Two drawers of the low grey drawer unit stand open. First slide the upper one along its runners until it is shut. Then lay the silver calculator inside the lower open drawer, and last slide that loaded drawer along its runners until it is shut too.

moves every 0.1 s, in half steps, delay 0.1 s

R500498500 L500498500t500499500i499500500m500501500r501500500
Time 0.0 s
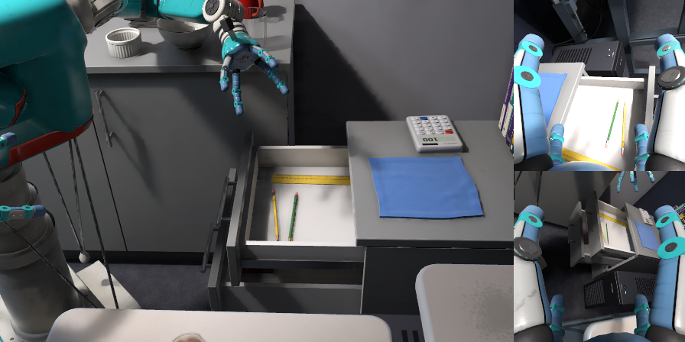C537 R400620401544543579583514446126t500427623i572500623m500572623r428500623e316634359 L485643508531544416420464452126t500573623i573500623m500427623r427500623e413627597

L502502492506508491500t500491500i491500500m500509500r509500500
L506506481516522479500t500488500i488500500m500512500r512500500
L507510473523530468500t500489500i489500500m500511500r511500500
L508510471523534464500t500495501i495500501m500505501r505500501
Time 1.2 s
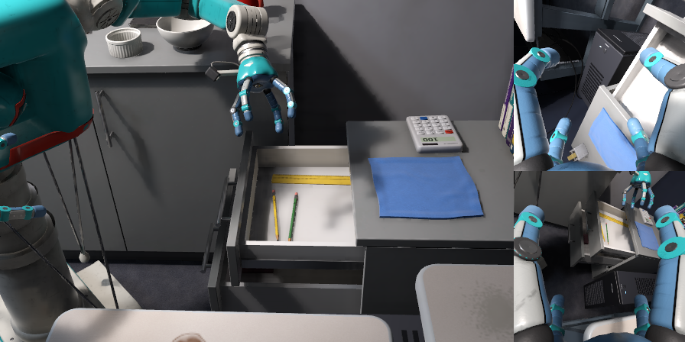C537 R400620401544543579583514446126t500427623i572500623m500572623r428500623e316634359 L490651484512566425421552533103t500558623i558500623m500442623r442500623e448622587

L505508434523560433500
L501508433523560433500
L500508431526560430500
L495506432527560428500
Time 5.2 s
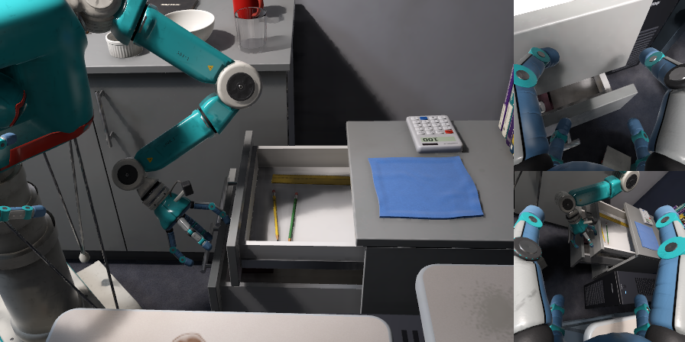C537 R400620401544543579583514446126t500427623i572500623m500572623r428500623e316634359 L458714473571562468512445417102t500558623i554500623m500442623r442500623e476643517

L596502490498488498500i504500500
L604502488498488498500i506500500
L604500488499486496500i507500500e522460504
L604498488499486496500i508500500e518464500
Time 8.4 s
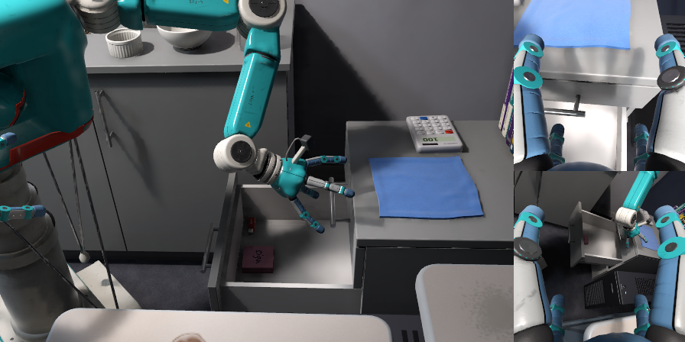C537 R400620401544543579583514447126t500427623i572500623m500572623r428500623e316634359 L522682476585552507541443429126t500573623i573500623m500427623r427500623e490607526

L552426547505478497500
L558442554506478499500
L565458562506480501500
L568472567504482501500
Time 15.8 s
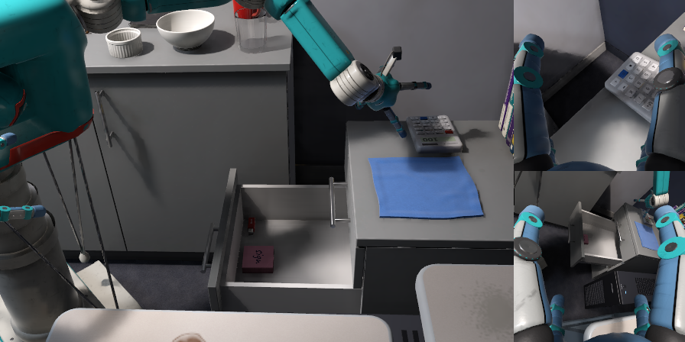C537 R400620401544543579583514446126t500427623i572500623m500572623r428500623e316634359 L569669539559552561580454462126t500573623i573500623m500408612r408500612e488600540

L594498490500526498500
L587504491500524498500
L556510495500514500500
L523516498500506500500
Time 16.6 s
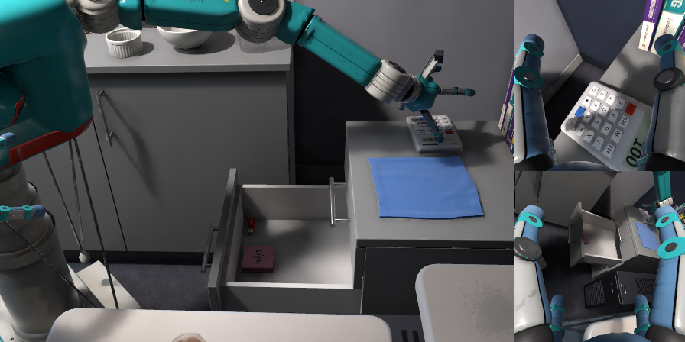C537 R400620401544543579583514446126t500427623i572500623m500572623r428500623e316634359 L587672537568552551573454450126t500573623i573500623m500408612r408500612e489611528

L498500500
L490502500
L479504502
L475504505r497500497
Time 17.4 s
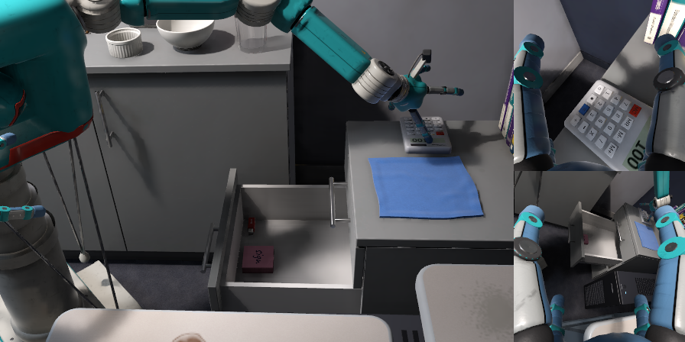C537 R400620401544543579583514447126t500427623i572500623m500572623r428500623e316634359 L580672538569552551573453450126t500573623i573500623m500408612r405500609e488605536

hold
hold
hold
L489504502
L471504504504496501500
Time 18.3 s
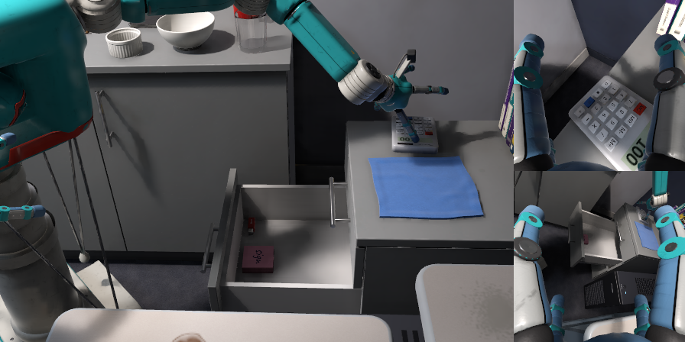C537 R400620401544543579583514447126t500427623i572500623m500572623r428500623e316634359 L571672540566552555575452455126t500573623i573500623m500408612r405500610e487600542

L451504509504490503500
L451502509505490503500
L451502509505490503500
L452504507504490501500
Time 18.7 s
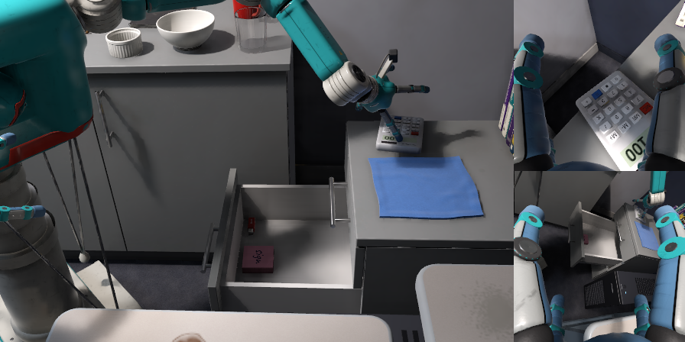C537 R400620401544543579583514447126t500427623i572500623m500572623r428500623e316634359 L561672541561552560579453461126t500573623i573500623m500408612r405500609e486597546

L460504506504492501500
L479504504
hold
hold
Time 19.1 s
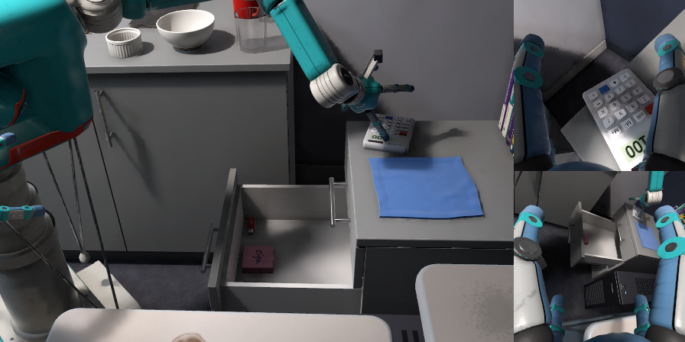C537 R400620401544543579583514446126t500427623i572500623m500572623r428500623e316634359 L555672542558551563580453464126t500573623i573500623m500408612r404500609e485596547

L501492504502494500500
L505482505500486498500
L514486503499476494500
L518498502496468491500
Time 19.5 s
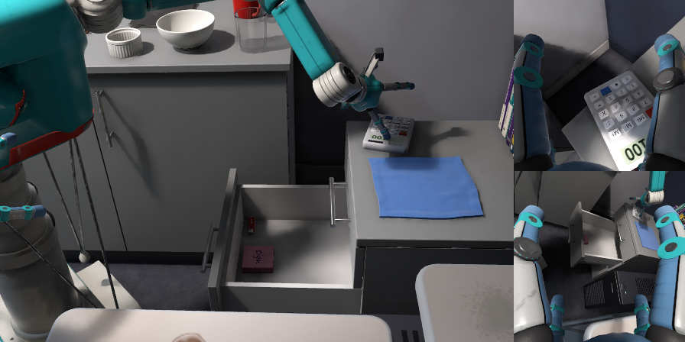C537 R400620401544543579583514446126t500427623i572500623m500572623r428500623e316634359 L556670543554551567582451470126t500573623i573500623m500408612r403500608e486597545

L520508502494466491500
L520508502494466491500
L521508498494466491500
L519510496494468491500
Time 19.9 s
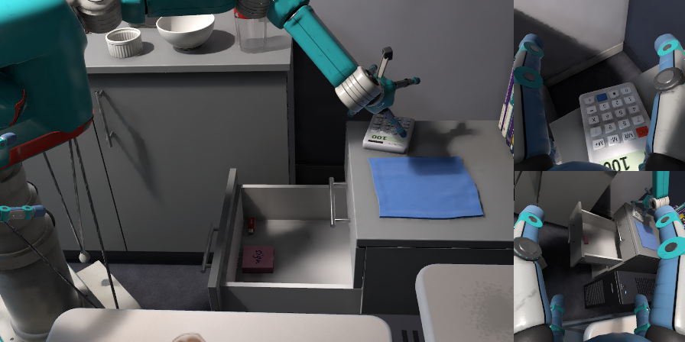C537 R400620401544543579583514446126t500427623i572500623m500572623r428500623e316634359 L560672543539551577583445494126t500573623i573500623m500408612r403500607e489606534

L515518497495476493500
L508526500499486496500
L504530501499494496500
L500526500
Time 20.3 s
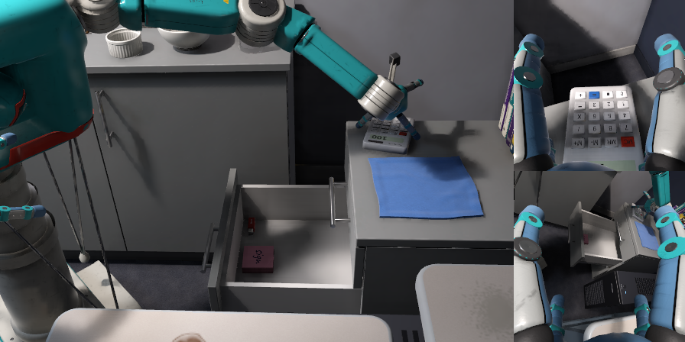C537 R400620401544543579583514446126t500427623i572500623m500572623r428500623e316634359 L563677542529551581580441509126t500573623i573500623m500408612r403500607e488615524

L500514502500500500500
hold
hold
hold
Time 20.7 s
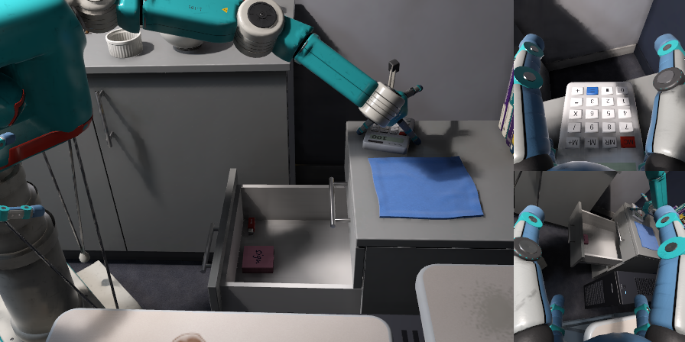C537 R400620401544543579583514446126t500427623i572500623m500572623r428500623e316634359 L563679542529552580580440510126t500573623i573500623m500408612r403500608e488616523

L498502502m500499498
L498500502
Lm500500499
Lm500499499
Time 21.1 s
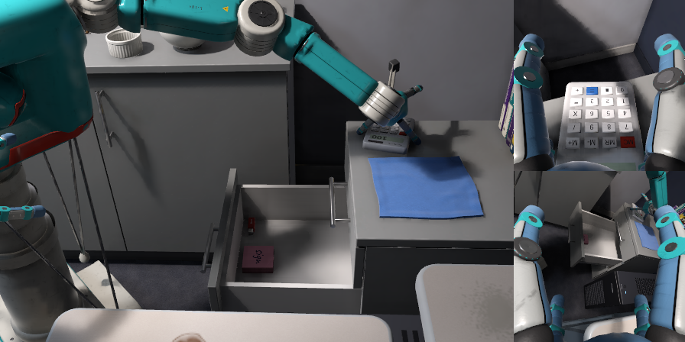C537 R400620401544543579583514446126t500427623i572500623m500572623r428500623e316634359 L563679542529552580580440510126t500573623i573500623m500408611r403500608e488616523

Lm500500501
hold
Lm500501501
Lm500502502
L500498502500500500500m500503502r498500498
Lm500501501
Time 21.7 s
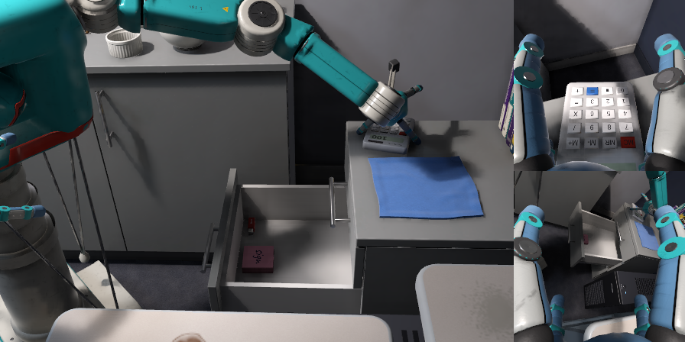C537 R400620401544543579583514446126t500427623i572500623m500572623r428500623e316634359 L563679542529552580580440510126t500573623i573500623m500408612r403500608e488616524

hold
Lm500499499
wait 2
L498494498
L498492498
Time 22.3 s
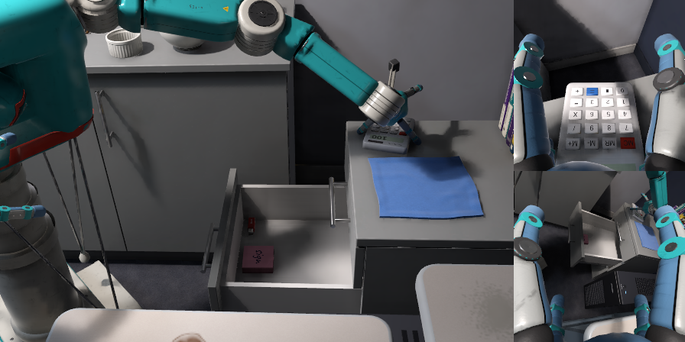C537 R400620401544543579583514446126t500427623i572500623m500572623r428500623e316634359 L563679542529552580580440510126t500573623i573500623m500409612r402500607e488616524

hold
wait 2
Lm500508506
Lm500520511r508500507
Lr516500513
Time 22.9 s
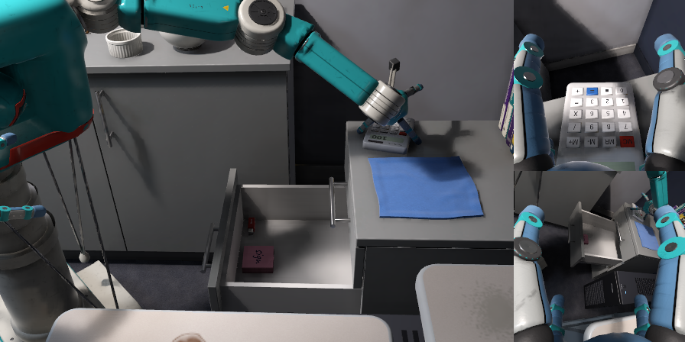C537 R400620401544543579583514446126t500427623i572500623m500572623r428500623e316634359 L563678542529552580580440510126t500573623i573500623m500412615r402500607e488616524

Lm500513506
Lm500508503
Lm500508503r506500504
Lm500511505r505500503
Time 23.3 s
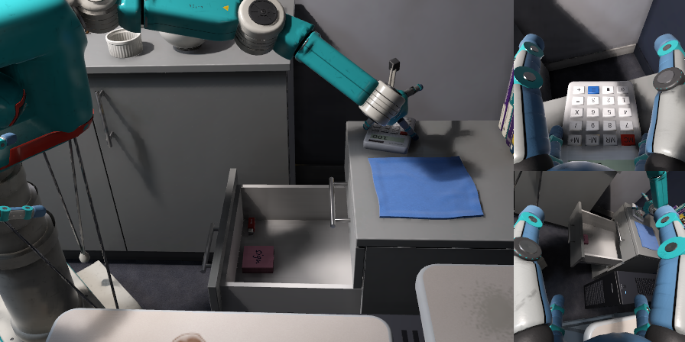C537 R400620401544543579583514446126t500427623i572500623m500572623r428500623e316634359 L563679542529552580580440510126t500573623i573500623m500426622r414500617e488616524

Lm500514505
Lm500516506
Lm500517505
Lm500516504
hold
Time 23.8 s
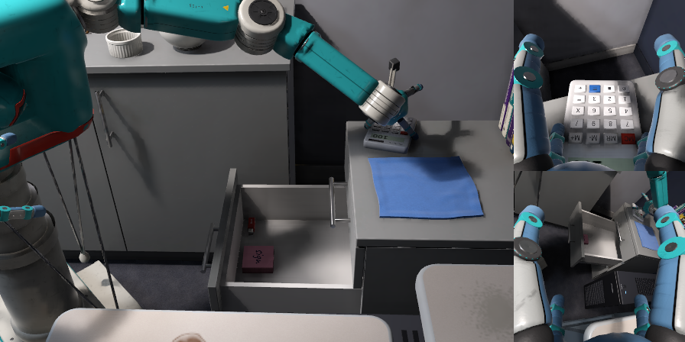C537 R400620401544543579583514446126t500427623i572500623m500572623r428500623e316634359 L563678542529552580580440510126t500573623i573500623m500429624r414500617e488616524

Lm500493497r496500497
Lm500481490r493500494
Lm500480489r493500494
Lm500482487r493500494
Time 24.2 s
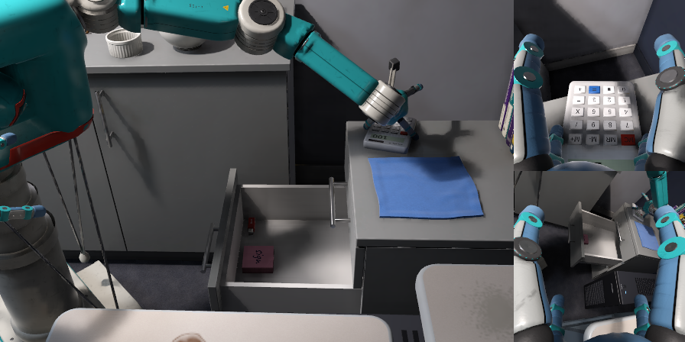C537 R400620401544543579583514446126t500427623i572500623m500572623r428500623e316634359 L563678542529552580580440510126t500573623i573500623m500418619r412500615e488616524

Lm500496497r493500494
Lm500502501r494500495
Lm500501500r497500497
Lr499500499
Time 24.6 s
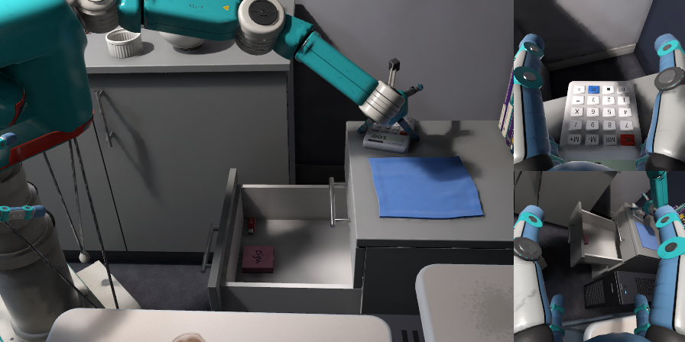C537 R400620401544543579583514446126t500427623i572500623m500572623r428500623e316634359 L563679542529552580580440510126t500573623i573500623m500412616r408500612e488616524

hold
hold
L502500502500502498500m500495496
L503502505
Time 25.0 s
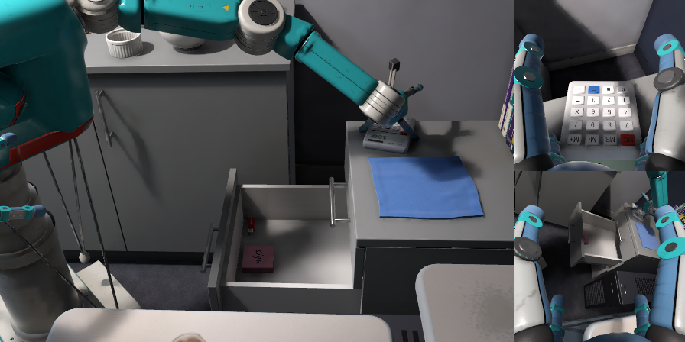C537 R400620401544543579583514446126t500427623i572500623m500572623r428500623e316634359 L563679542530552580579440509126t500573623i573500623m500413616r410500614e488616524

L503500505500502498500
hold
Lm500493495
hold
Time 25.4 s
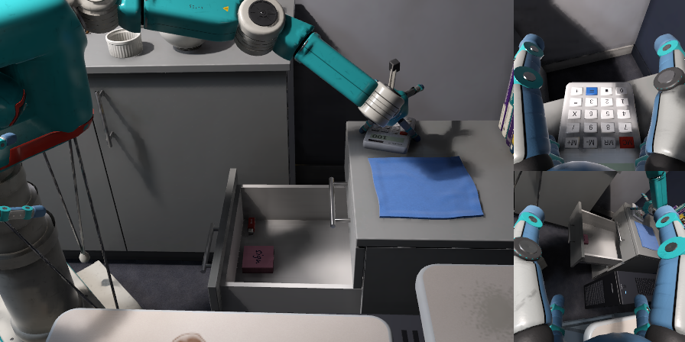C537 R400620401544543579583514446126t500427623i572500623m500572623r428500623e316634359 L563679543531551580579439508126t500573623i573500623m500410614r410500614e488616524

Lm500494495r498500499
L498498500m500499498r507500505
Lm500509506r508500505
Lm500513509r509500506
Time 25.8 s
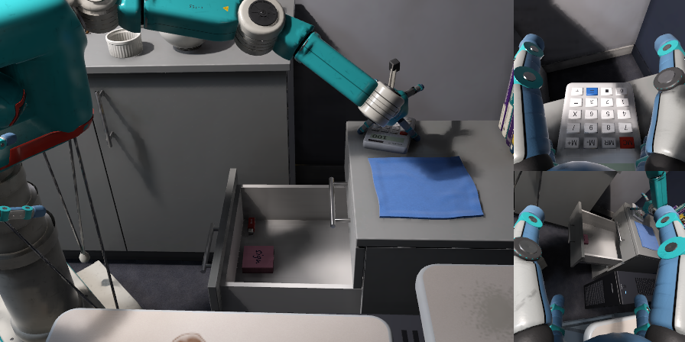C537 R400620401544543579583514446126t500427623i572500623m500572623r428500623e316634359 L563679543531551580579440508126t500573623i573500623m500409612r414500617e488616524

Lr507500504
Lr507500503
Lm500506503r504500502
Lr504500502
Lr506500502
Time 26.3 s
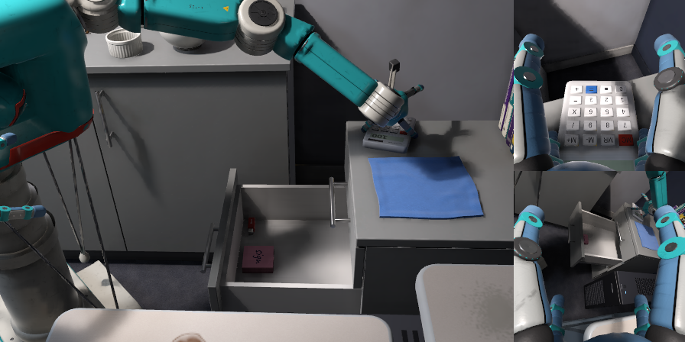C537 R400620401544543579583514446126t500427623i572500623m500572623r428500623e316634359 L563679543531551580579439508126t500573623i573500623m500418619r421500620e488616524

Lr507500503
Lm500503502
Lr505500502
hold
Lm500506503
Lm500509504r514500505
Lr515500505
Lm500507503
Lr511500504
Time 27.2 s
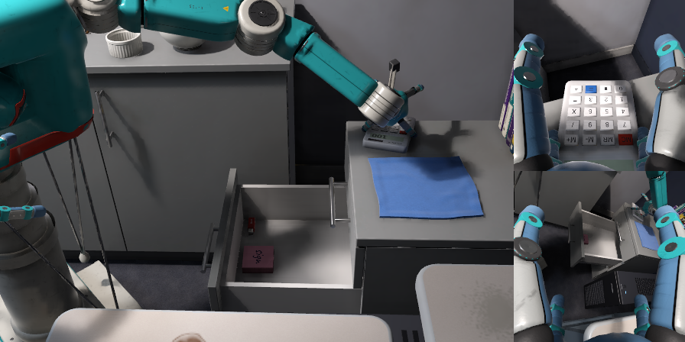C537 R400620401544543579583514446126t500427623i572500623m500572623r428500623e316634359 L563679543531551580579439508126t500573623i573500623m500418618r424500621e488616524

Lm500509504r509499503
Lr508499503
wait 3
L496482501
L490466498
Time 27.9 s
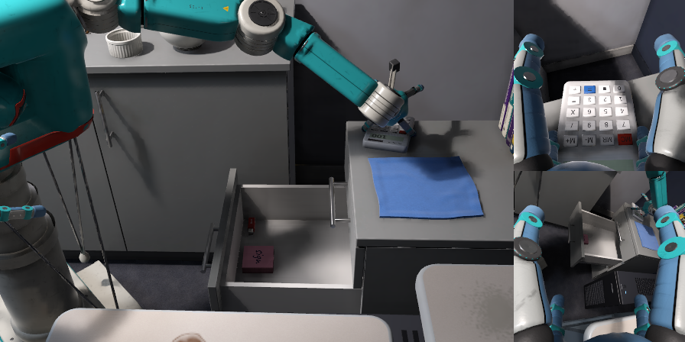C537 R400620401544543579583514446126t500427623i572500623m500572623r428500623e316634359 L563679543531551580579440508126t500573623i573500623m500418618r424500621e488615525

L476456495
L465458493
L474472497
hold
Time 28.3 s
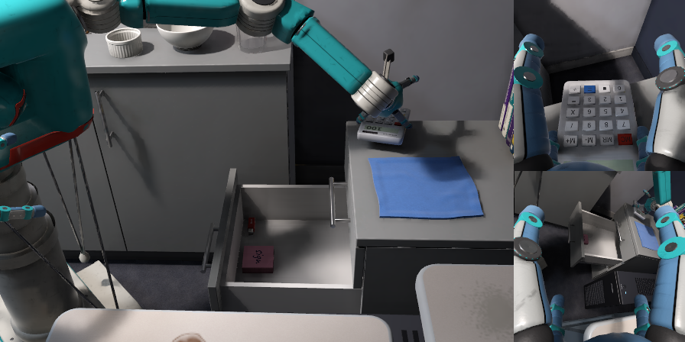C537 R400620401543543579583514447126t500427623i572500623m500572623r428500623e316634359 L558671541531551580579439508126t500573623i573500623m500418618r424500621e489606533

hold
hold
L460496488500506500500
L419494478500512500500
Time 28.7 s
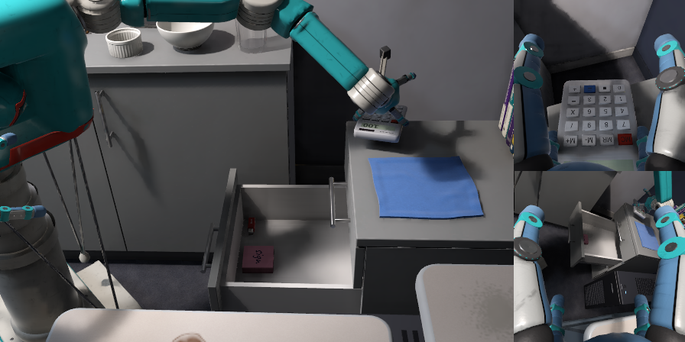C537 R400620401543543579583514446126t500427623i572500623m500572623r428500623e316634359 L557671541531551580579439508126t500573623i573500623m500418618r424500621e488605536

L401492476502516498500
L397494475502516498500
L393494473502516500500
L393492473502516500500
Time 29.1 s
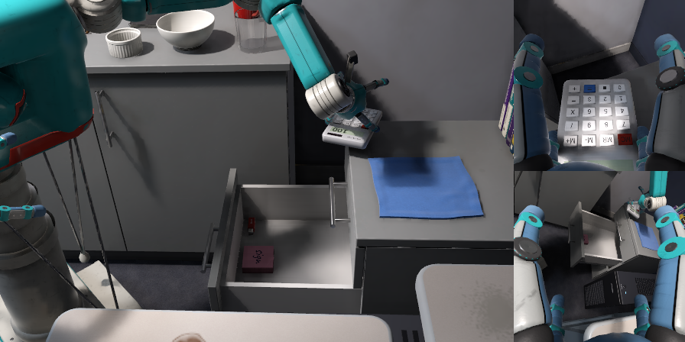C537 R400620401543543579583514447126t500427623i572500623m500572623r428500623e316634359 L535670535541550576579439497126t500573623i573500623m500418618r424500621e486597546

L393496473500516498500
L395500473500516498500
L399516474502518500500e504516491
L407538473502520500500
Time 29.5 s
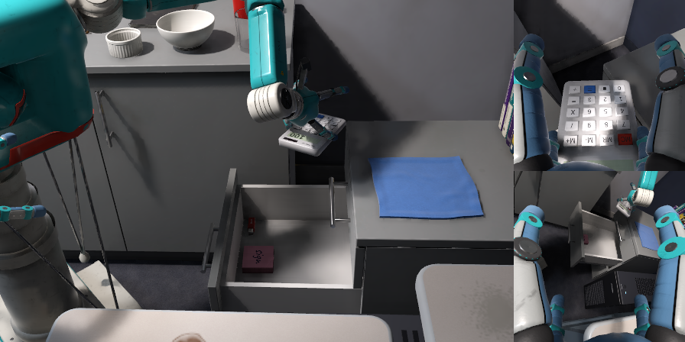C537 R400620401543543579583514447126t500427623i572500623m500572623r428500623e316634359 L513670529552549570577438487126t500573623i573500623m500418618r424500621e485598547

L431564478500520500500
L456586487500520502500
L479600492499520504500
L497604495497518504500
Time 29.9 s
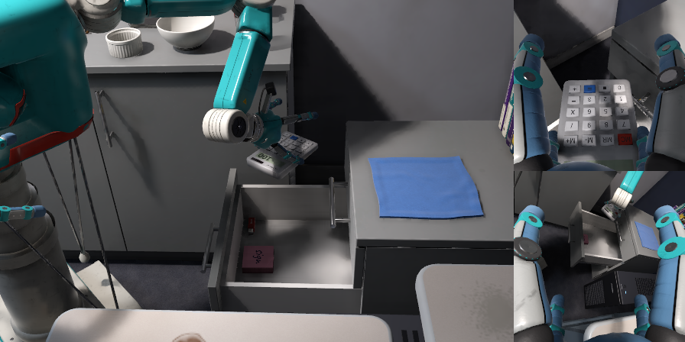C537 R400620401544543579583514446126t500427623i572500623m500572623r428500623e316634359 L500686525562549561575439474126t500573623i573500623m500418618r424500621e486612541

L506604499498516502500
L508606500498516502500
L509604498498516502500
L509604498497516504500
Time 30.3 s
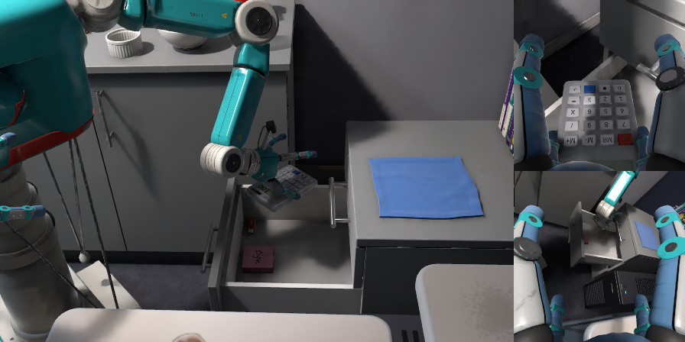C537 R400620401544543579583514446126t500427623i572500623m500572623r428500623e316634359 L502710524568551553572439466126t500573623i573500623m500418618r424500621e483627536

L513600498497516504500e477562471
L516598499498514502500e474562468
L535584497498510502500
L554564496
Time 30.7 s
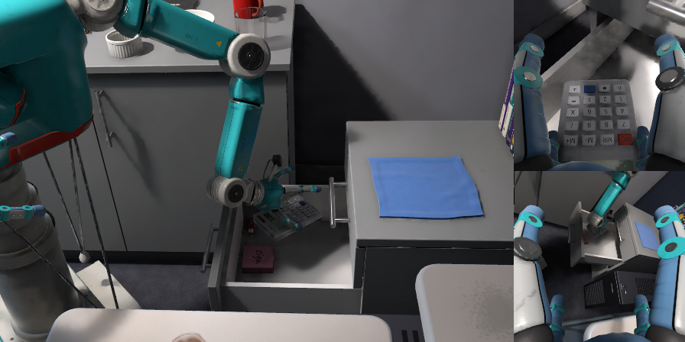C537 R400620401544543579583514446126t500427623i572500623m500572623r428500623e316634359 L505733523572552545569440459126t500573623i573500623m500418618r424500621e477641530

L562550496
L554548496
L535544499
L513536498
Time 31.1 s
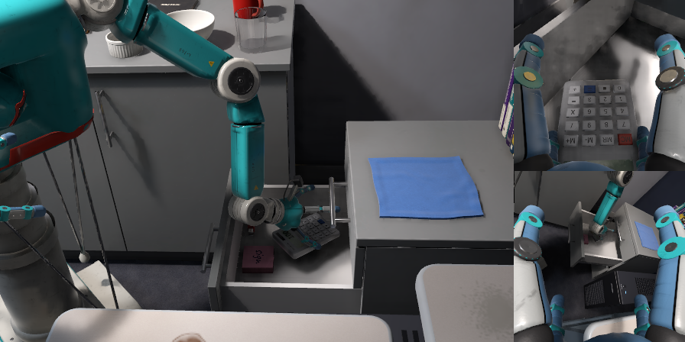C537 R400620401544543579583514446126t500427623i572500623m500572623r428500623e316634359 L517745522573553544568440458126t500573623i573500623m500418618r424500621e471650523

L502522498
L500506500500502500500
hold
hold
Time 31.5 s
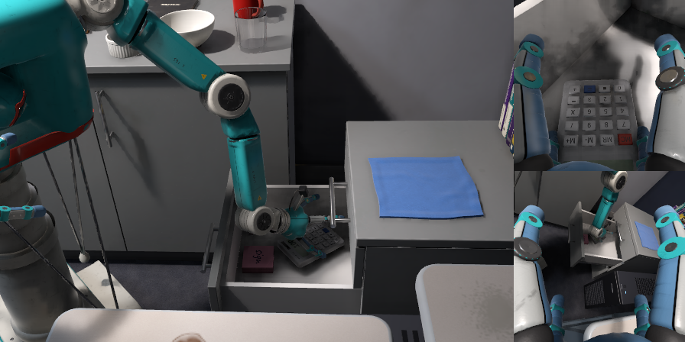C537 R400620401544543579583514446126t500427623i572500623m500572623r428500623e316634359 L518750522573553543568440458126t500573623i573500623m500418618r424500621e468653522

hold
hold
L500500502
L500504502
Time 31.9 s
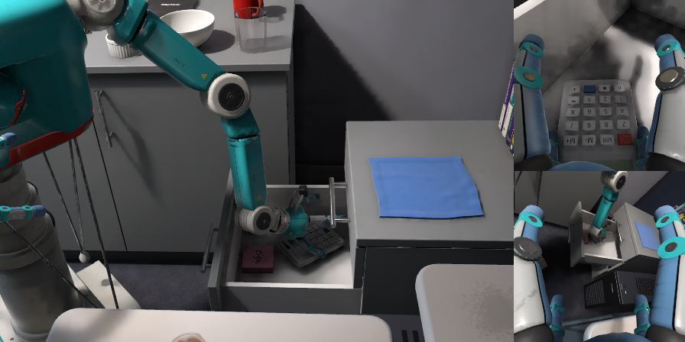C537 R400620401544543579583514446126t500427623i572500623m500572623r428500623e316634359 L518750522573553543568440458126t500573623i573500623m500418618r424500621e468653521

L498508500
L498508500
L500506500
L500496500
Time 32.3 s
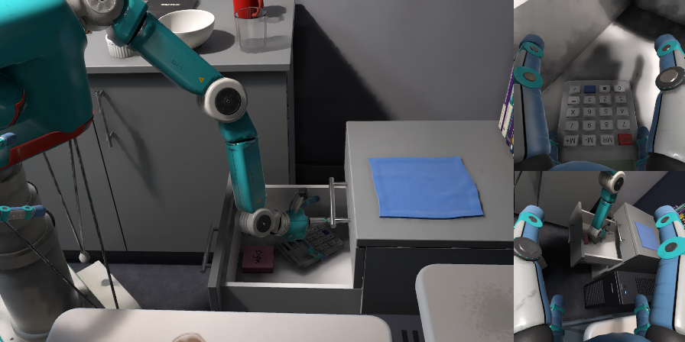C537 R400620401544543579583514446126t500427623i572500623m500572623r428500623e316634359 L518752522573553543568440458126t500573623i573500623m500418618r424500621e466655520

hold
hold
hold
hold
hold
